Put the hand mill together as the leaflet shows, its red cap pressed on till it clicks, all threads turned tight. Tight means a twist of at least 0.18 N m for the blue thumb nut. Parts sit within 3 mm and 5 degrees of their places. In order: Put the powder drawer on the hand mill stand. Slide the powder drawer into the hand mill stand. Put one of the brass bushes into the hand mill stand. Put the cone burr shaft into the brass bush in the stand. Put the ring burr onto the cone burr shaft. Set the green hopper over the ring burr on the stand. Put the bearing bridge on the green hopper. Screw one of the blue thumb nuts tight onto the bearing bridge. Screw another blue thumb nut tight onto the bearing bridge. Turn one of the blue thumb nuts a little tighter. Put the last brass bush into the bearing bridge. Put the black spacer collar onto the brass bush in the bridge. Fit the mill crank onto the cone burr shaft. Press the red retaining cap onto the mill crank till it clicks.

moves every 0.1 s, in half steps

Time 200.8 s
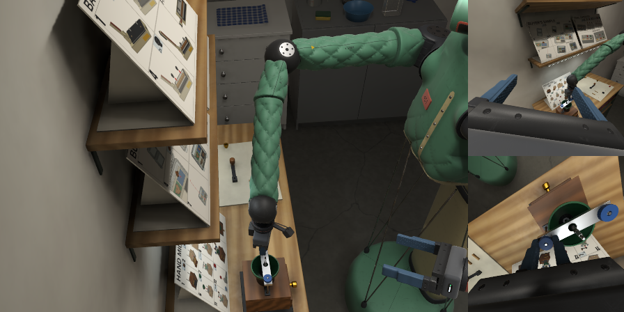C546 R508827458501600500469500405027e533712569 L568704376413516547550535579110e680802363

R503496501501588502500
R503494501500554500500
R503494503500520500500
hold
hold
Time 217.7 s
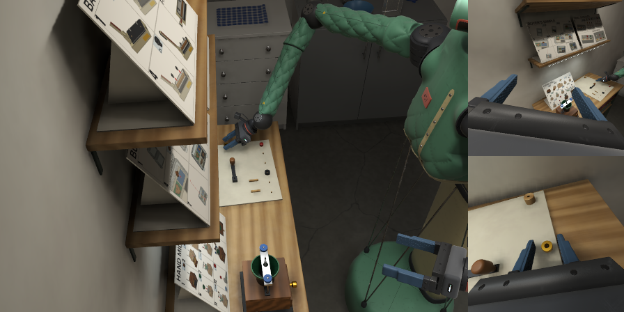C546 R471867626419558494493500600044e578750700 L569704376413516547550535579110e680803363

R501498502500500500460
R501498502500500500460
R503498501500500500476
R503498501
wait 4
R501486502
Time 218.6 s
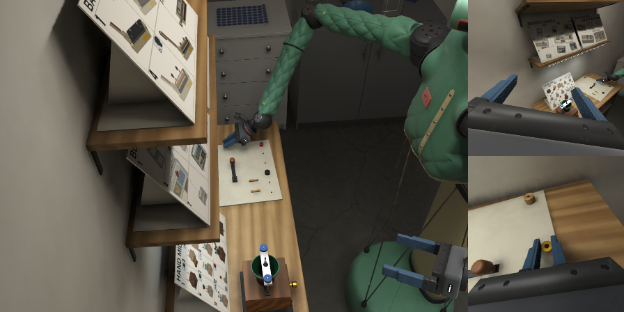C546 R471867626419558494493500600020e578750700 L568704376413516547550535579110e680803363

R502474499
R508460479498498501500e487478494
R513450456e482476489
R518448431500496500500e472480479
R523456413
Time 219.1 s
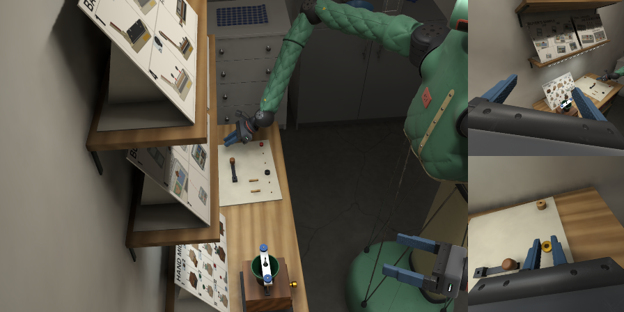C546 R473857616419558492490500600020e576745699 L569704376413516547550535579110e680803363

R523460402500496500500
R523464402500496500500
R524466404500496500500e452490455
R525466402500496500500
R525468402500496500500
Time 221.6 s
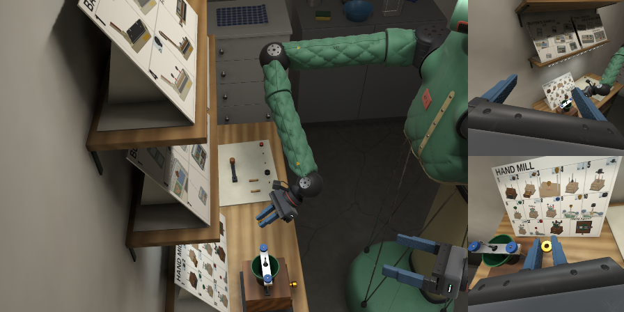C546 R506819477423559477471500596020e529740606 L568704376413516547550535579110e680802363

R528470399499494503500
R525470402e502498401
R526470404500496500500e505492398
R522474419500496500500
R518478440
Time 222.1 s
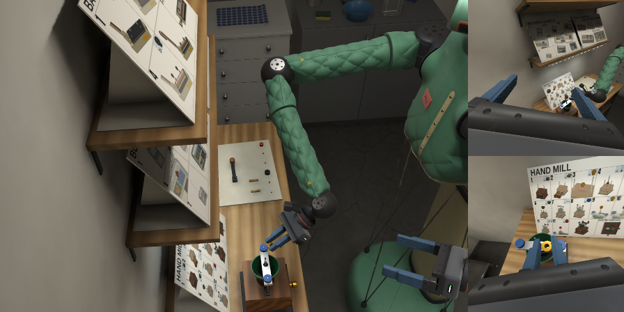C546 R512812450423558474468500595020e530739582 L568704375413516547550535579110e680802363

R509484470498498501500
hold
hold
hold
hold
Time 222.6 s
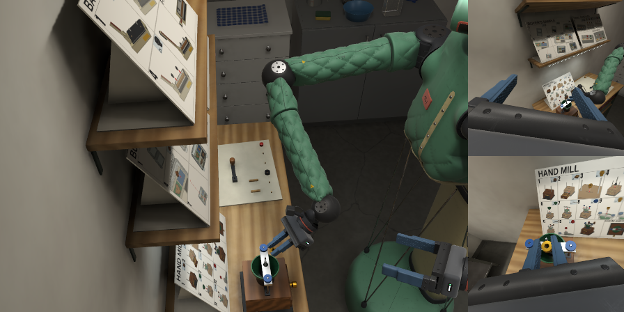C546 R513810446423558473467500594020e530739579 L568704376413516547550535579110e680802362

hold
R504496501
R505496503
hold
hold
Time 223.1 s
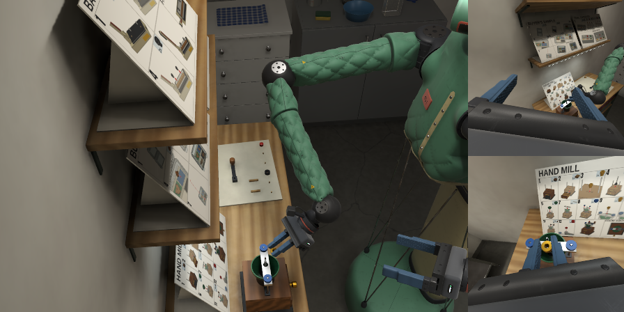C546 R514810446423558473467500594020e530739579 L568704375413516547550535579110e680802363

hold
hold
hold
hold
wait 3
R491498497
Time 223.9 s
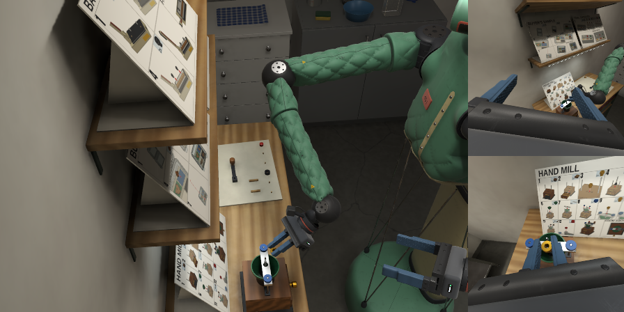C546 R514810446423558473467500594020e530739579 L568704376413516547550535579110e680802363

R479498492
R474498491
R477496493
R484496495
R494498500
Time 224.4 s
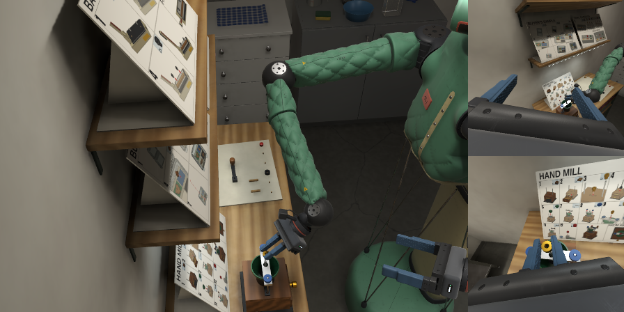C546 R507811443423558473467500594020e530739577 L568704376413516547550535579110e680802363

R499500503
hold
R503500501
R503502501
R503502503
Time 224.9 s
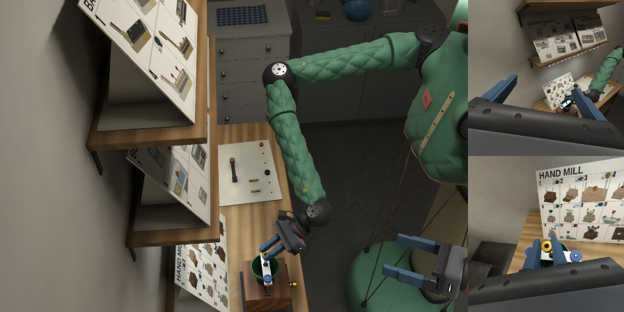C546 R507812443423558473467500594020e530739577 L568704376413516547550535579110e680802363

R503502503
R503502503
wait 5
R501496504
hold
hold
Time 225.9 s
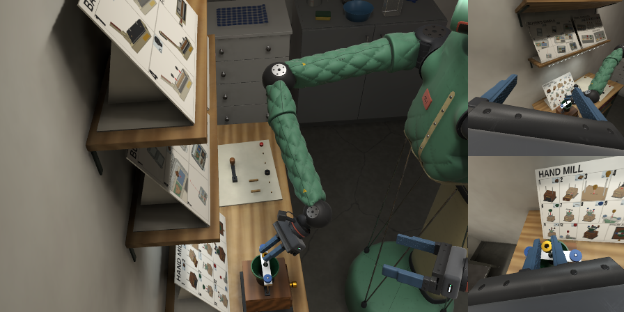C546 R507813443423558473467500594020e530740577 L568704376413516547550535579110e680802363

hold
R503512503
R504530505
R504538505
R503534503
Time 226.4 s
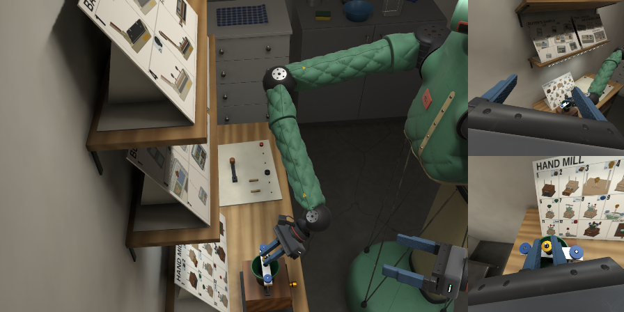C546 R507819444423558473467500594020e531744577 L568704376413516547550535579110e680802363

R503522503
R503510503
R503502503
R503500503
R503500503
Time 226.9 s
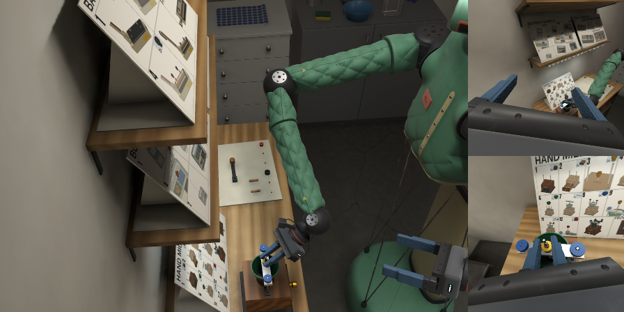C546 R507822444423558473467500594020e531746577 L568704376413516547550535579110e680802363

R501500502
R501502502
R503504501
R503504503
hold
hold
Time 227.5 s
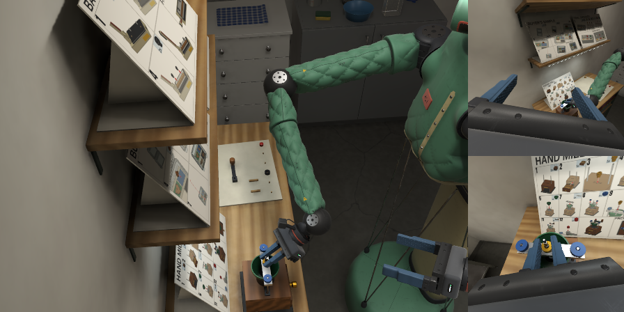C546 R507823444423557473467500594020e531747576 L568704376413516547550535579110e680802363

R501502504
R501500504
R501498502
hold
R503498501
R504498501
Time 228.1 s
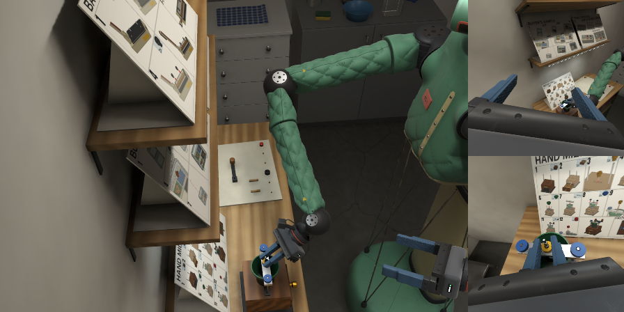C546 R507823444423558473467500594020e531747576 L568704376413516547550535579110e680802363

R505498503
R506498504
R504496505
R502496506
R502496506502500499500
R500496506
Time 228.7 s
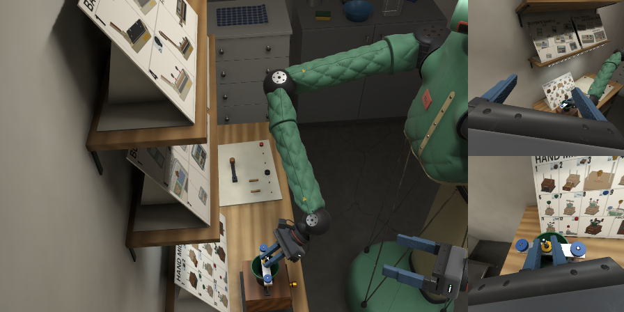C546 R507823444423558473467500594020e531747577 L568704375413516547550535579110e680802363

R499496504
hold
R501496504
R503496503
R503498503
R503500503
hold
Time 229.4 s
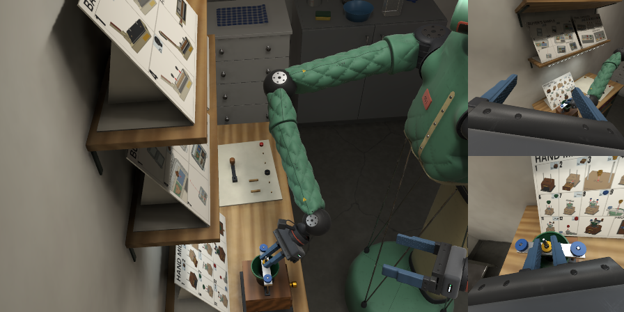C546 R507823444423558473467500594020e531747576 L568704376413516547550535579110e680802363

hold
R501498504
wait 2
R503502503
R503508503
R503506503
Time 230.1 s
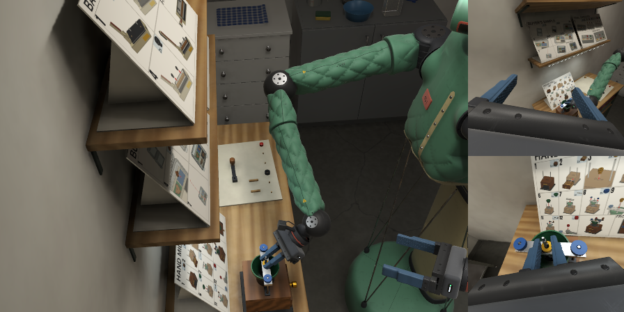C546 R507825444423558473467500594020e531748576 L568704376413516547550535579110e680802363

R503500503500500500516
hold
hold
hold
hold
hold
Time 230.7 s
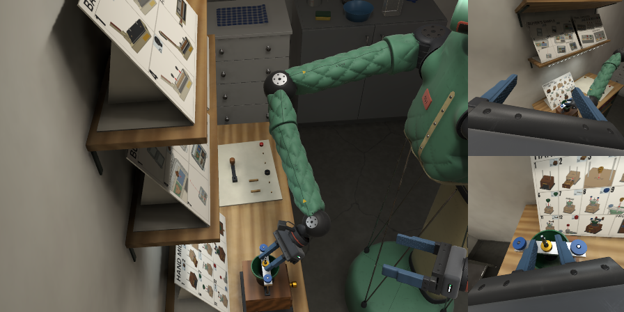C546 R507825444423558473467500594036e531748576 L568704376413516547550535579110e680802363

R520490508
R535482516500500500508
R546470532e497486509
R551460549500502500500e495480523
R547458569e493478542
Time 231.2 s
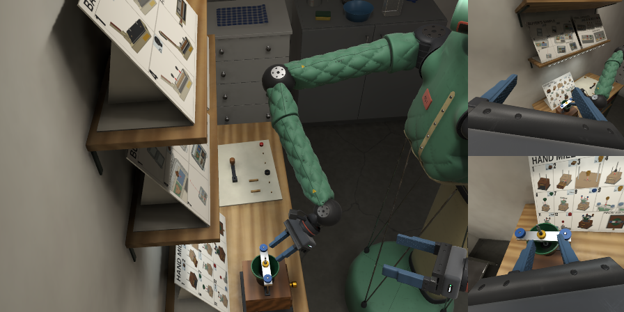C546 R517819452423558474467500594044e530744581 L568704376413516547550535579110e680802363

R543460587499502498500e492474559
R532470599e493478571
R525480603502502499500e496484579
R518490608
R513498607500502500500
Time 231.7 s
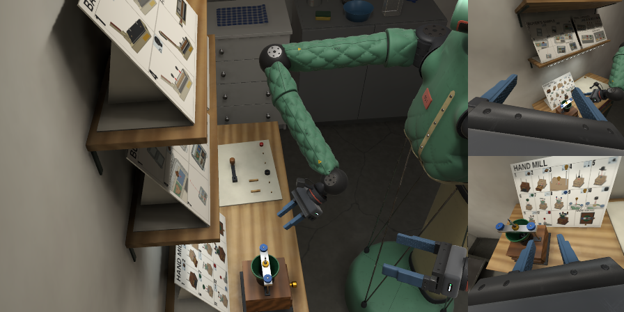C546 R525813479424559475468500595044e529738602 L568704376413516547550535579110e680802363

R508506611499504498500
R503512606
R499518609
R498522606502502499500
R496524606e522496588
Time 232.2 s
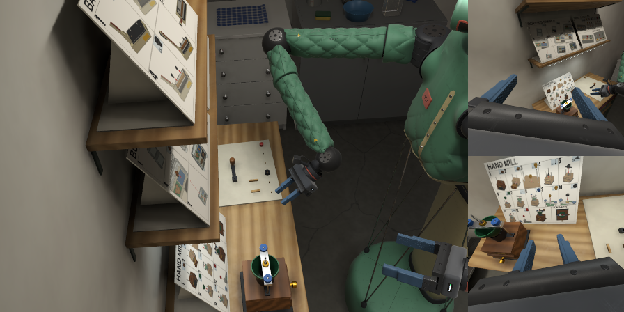C546 R524818507424560476470500595044e533738630 L568704376413516547550535579110e680802363

R496528606
R496530604499502498500
R494532600
R493534603502502499500
R493536603502502499500e540502580
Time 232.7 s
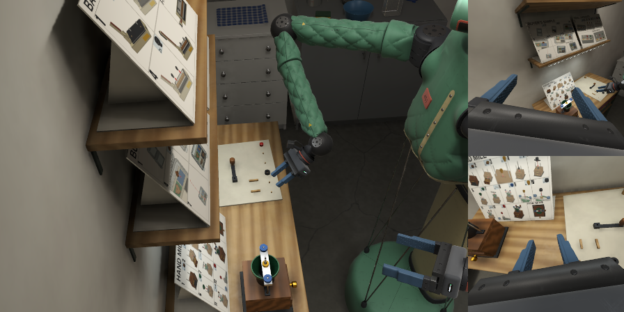C546 R522828535424561478472500596044e542739657 L568704376413516547550535579110e680803363

R494540600
R493540597499502498500
R494546599499504498500e559530586
R495548596e567542586
R498552597500502500500e567536577
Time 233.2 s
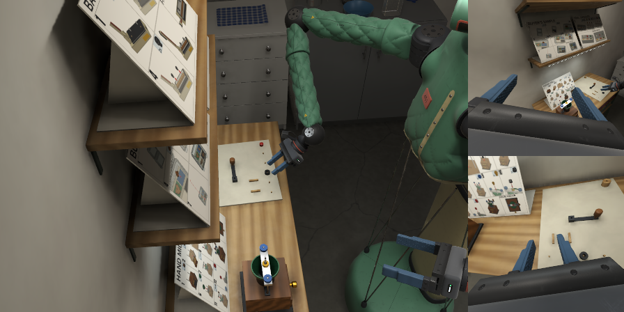C546 R520840562424562479474500596044e559745682 L568704376413516547550535579110e680803363

R498552591500502500500e566536569
R501560588e571546563
R505562580500502500500
R508558565
R508548544
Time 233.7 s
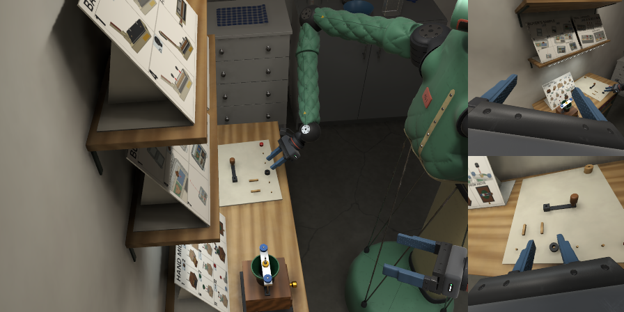C546 R521856582424562480475500597044e576754697 L569704376413516547550535579110e680803363

R505526523
R504510511
hold
hold
hold
R497512505
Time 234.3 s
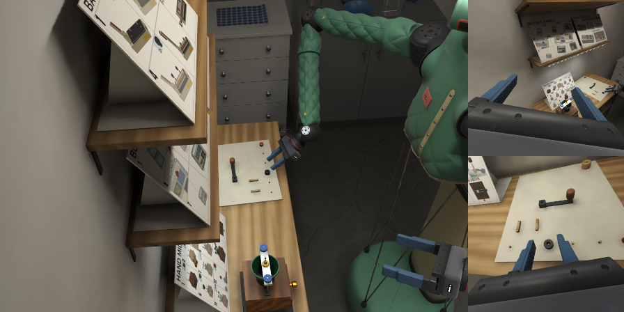C546 R521859584424562480475500597044e578755699 L568704376413516547550535579110e680803363

R491528505
R486538502
R485540500
R487530500
R493516498
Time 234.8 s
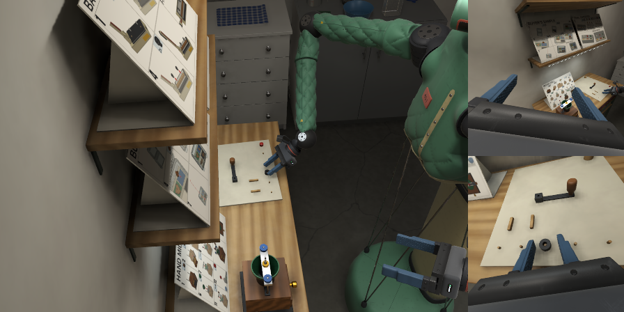C546 R517868584424562480475500597044e576760696 L568704376413516547550535579110e680803363

R498506501
hold
R503498503500500500460
R503498501500500500460
R501498502500500500460
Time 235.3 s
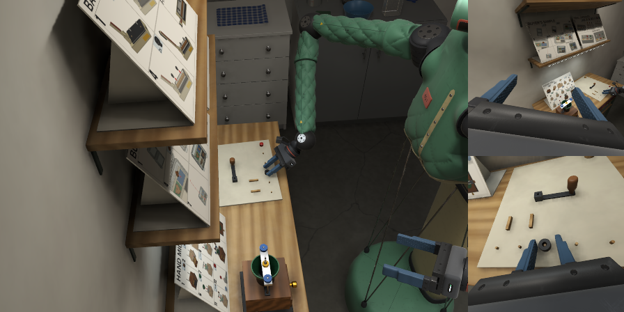C546 R517870584424562480475500597026e575761695 L569704376413516547550535579110e680803363

R501498502500500500474e489496491
hold
hold
hold
hold
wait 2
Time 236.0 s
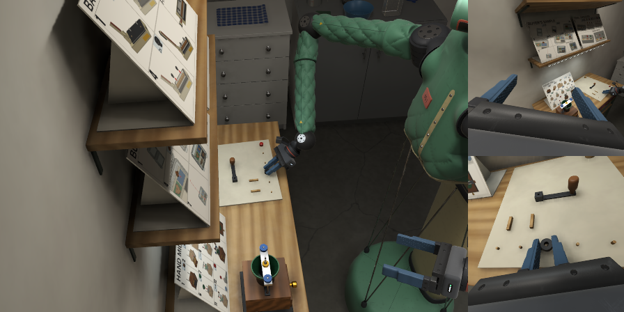C546 R517870584424562480475500597023e575760695 L568704376413516547550535579110e680803363

R501486504
R502472499
R500454481
R497442459
R496438436
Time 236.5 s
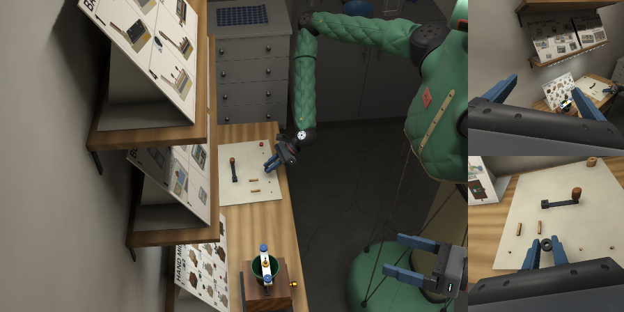C546 R517861579424562480475500597023e573757694 L569704376413516547550535579110e680803363

R497438417500498500500e440482444
R496442409
R495444407500498500500
R495446407
R497448411500498500500
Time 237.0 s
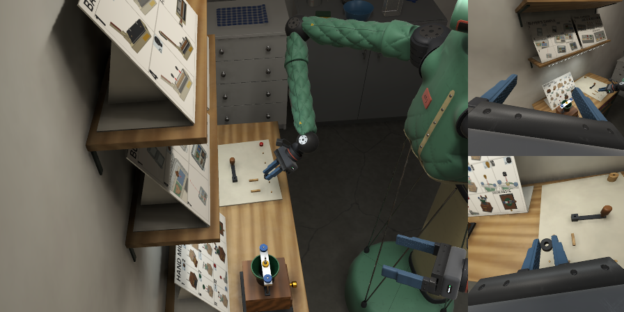C546 R515846555425562480474500596023e558754678 L568704375413516547550535579110e680803363

R497448411e441484422
R496450409500498500500
R495450407500498500500
R495452407
R495452407500498500500
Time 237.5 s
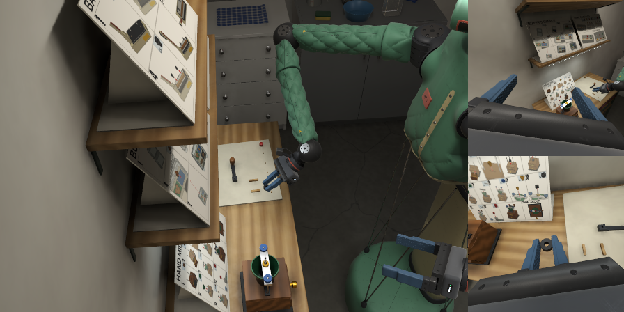C546 R513833529425563478472500596023e544751657 L568704375413516547550535579110e680803363

R497452406e456484409
R495452407498498501500e461482410
R497452404
R497456404500498500500
R496456403
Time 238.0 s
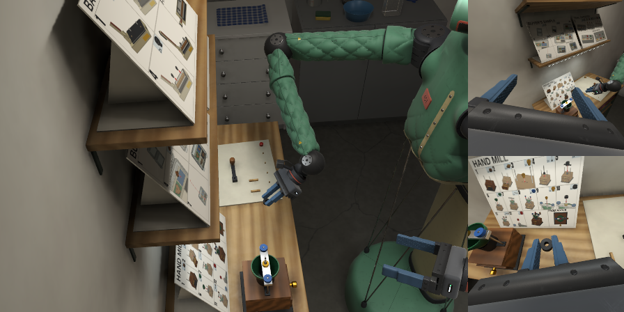C546 R512821502425563477470500596023e534747633 L568704376413516547550535579110e680803363

R495458405500498500500
R496458403498496501500
R496462403e484488404
R496466401
R496470401500498500500
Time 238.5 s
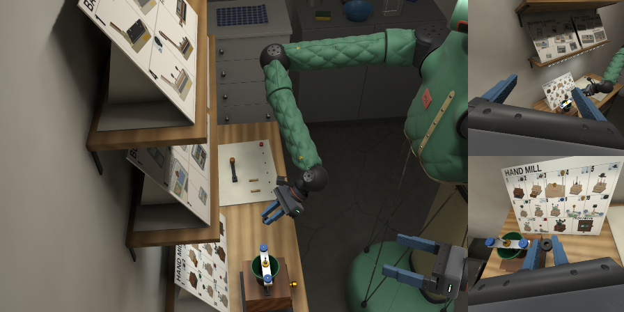C546 R510811475426563476469500595023e529743608 L568704376413516547550535579110e680802363

R498476402
R497482400
R496494401498498501500
R496510422
R499520444
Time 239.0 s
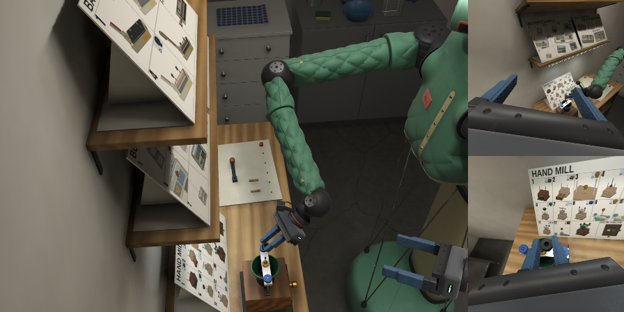C546 R508810448426563475468500595023e530744584 L568704375413516547550535579110e680802363

R502514474501498502500
R503502495
hold
hold
R503502503
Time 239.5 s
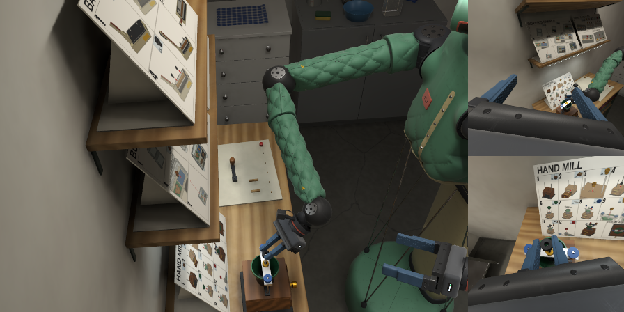C546 R508812444426562474467500594023e531746580 L568704376413516547550535579110e680802363

R503506501
R501504502
R501500504
R503500503
R503500503
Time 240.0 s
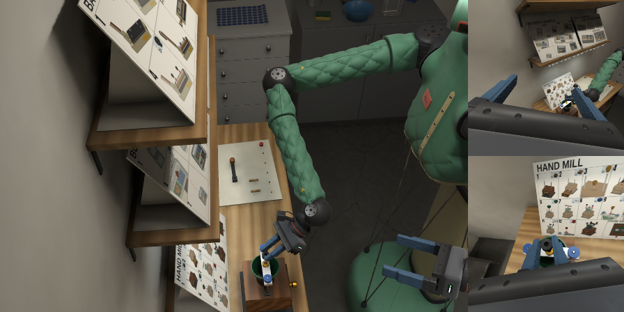C546 R508813444426562474467499594023e531747580 L568704375413516547550535579110e680802363

R503502503
R501504504
hold
hold
hold
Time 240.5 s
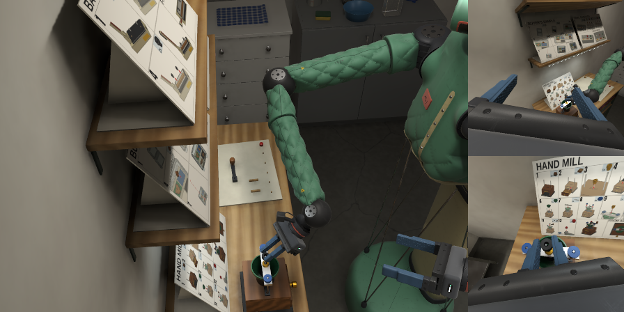C546 R508815444426562474467499594023e531748580 L568704376413516547550535579110e680802363

R503512503
R503526503
R503532501
R503528501
R503516503
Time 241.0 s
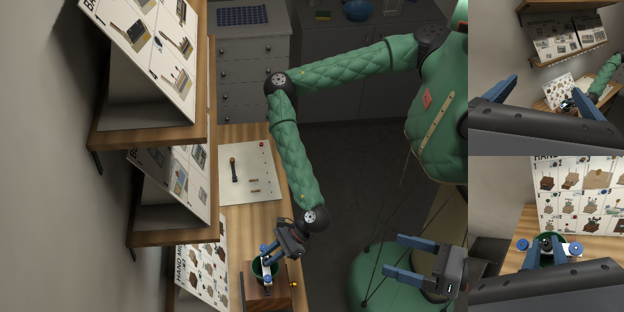C546 R508822444426562474467499594023e531752579 L568704376413516547550535579110e680802363

R503506503498500501515
hold
hold
hold
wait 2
R520492508e501496489
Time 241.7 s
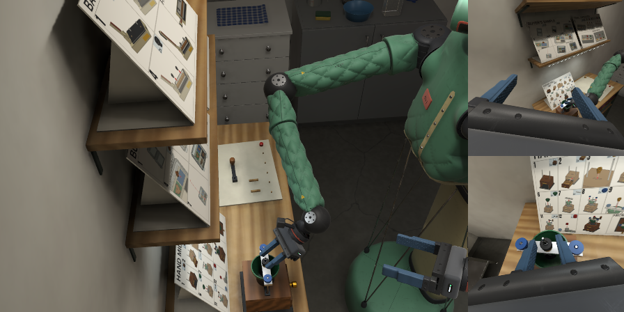C546 R508822444426562474467500594038e532753579 L568704376413516547550535579110e680802363

R535484518500500500504
R542476539500502500500
R539472563500504500500
R526480586500504500500
R510490602500506500500
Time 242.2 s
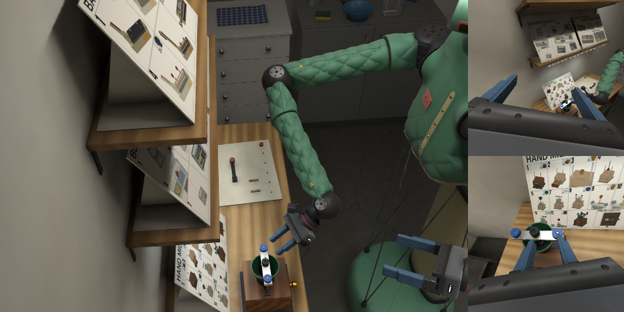C546 R517818457426562475469500595042e530749590 L569704376413516547550535579110e680802363

R497504608500506500500
R490512606500506500500
R485520604
R482524602503506501500
R480526601501506502500e510502579
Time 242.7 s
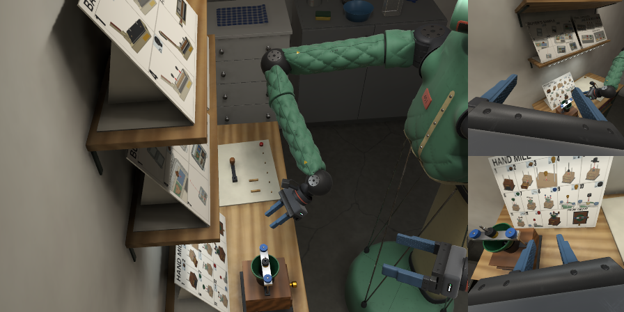C546 R514822485424562479473500596042e531750615 L568704376413516547550535579110e680802363

R477528600500506500500
R473530601500506500500
R475532598
R473532601501504502500
R475532598501506502500e524508568
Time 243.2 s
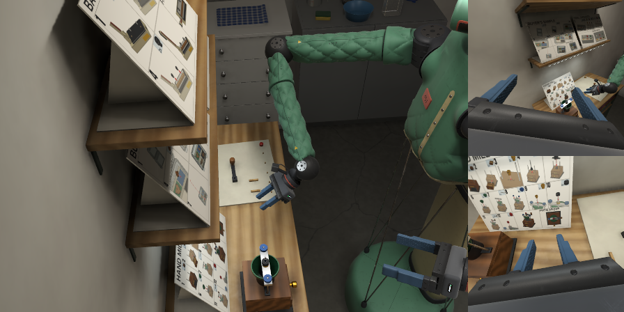C546 R506831512423561483478500597042e537751639 L568704376413516547550535579110e680802363

R472534597500506500500e526506567
R474536595500506500500e527508565
R474536596499506503500e529508564
R474536596499504503500
R472536597500504500500
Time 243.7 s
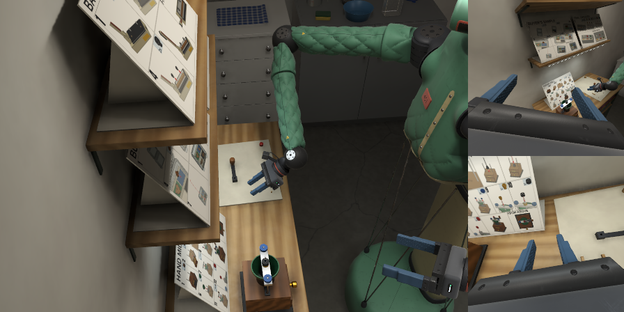C546 R498841538422561486483500598042e545752659 L568704376413516547550535579110e680803363

R470536598500506500500
R472538597501506502500
R472540597501504502500e532506548
R474538595499504503500e530504543
R474536590499506503500
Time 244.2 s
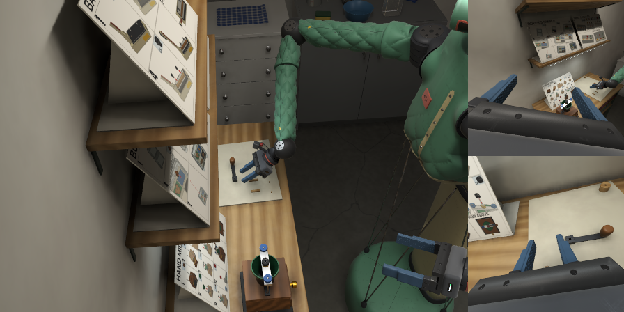C546 R490852563420560490487500599042e555754675 L568704376413516547550535579110e680803363

R483534577
R488522554500502500500
R495510531500502500500
R498502513
hold
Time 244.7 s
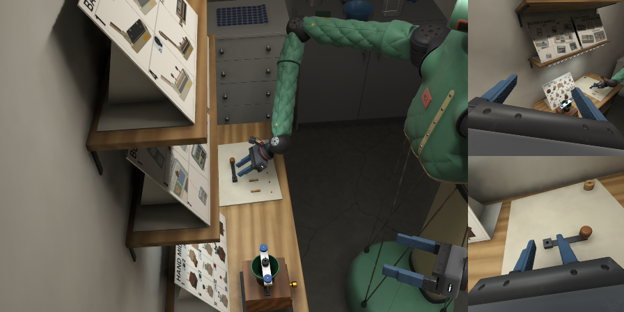C546 R487858576420559492489500599042e561755682 L568704376413516547550535579110e680803363

hold
hold
hold
R492514501
R480530498
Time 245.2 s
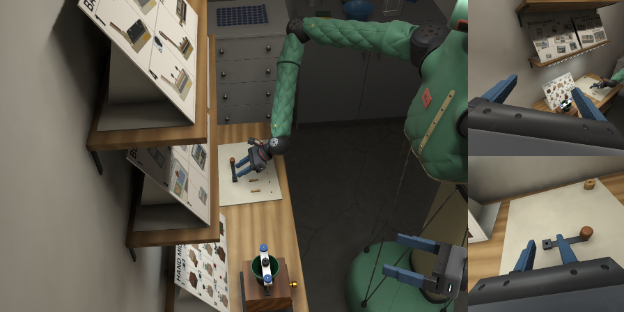C546 R485860576420560492490500599042e560756681 L569704376413516547550535579110e680803363

R478538497
R480538498
R488530502e486516475
R494516502
hold
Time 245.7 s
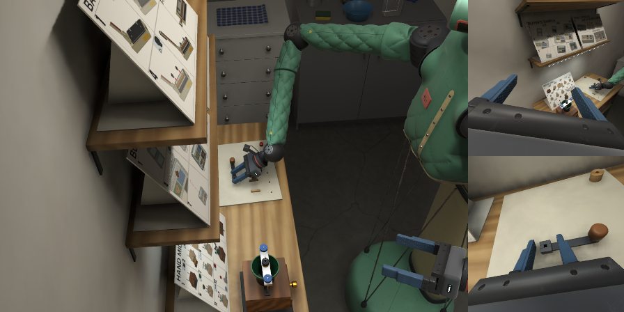C546 R481869575420560492490500599042e558760676 L568704376413516547550535579110e680803363

hold
R501496502500500500460
R501498502500500500460
R501498502500500500460
hold
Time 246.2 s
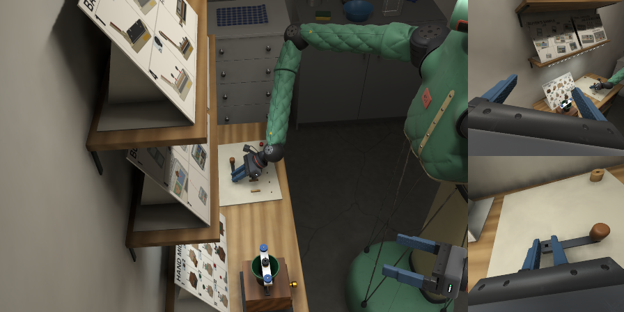C546 R481869575420559492489500599022e558761676 L568704376413516547550535579110e680803363

R503498503500500500478
hold
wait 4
R501486502
R502472499
R507450481
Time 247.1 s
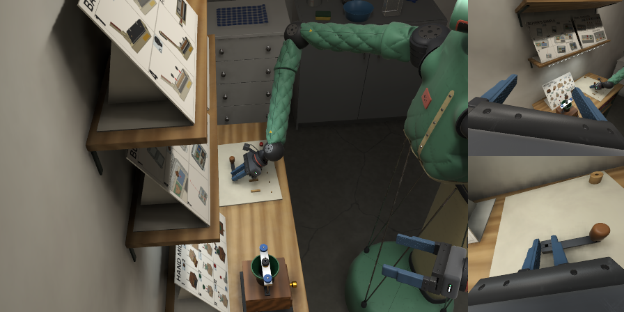C546 R481866575420560492489500599022e558759677 L568704376413516547550535579110e680803363

R514436458
R519434433500502500500
R522438417e460486446
R524448410e456490434
R525452408e457494432
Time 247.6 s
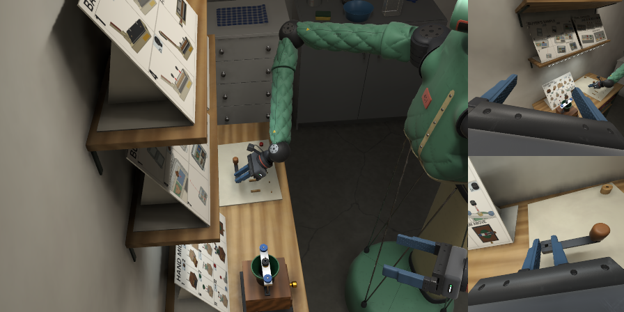C546 R485850556420560492490500600022e551754668 L568704375413516547550535580110e680803363

R526454405e457498425
R528456409e460502422
R526456405501502502500e459500419
R526460405e461504410
R527458401e463500409
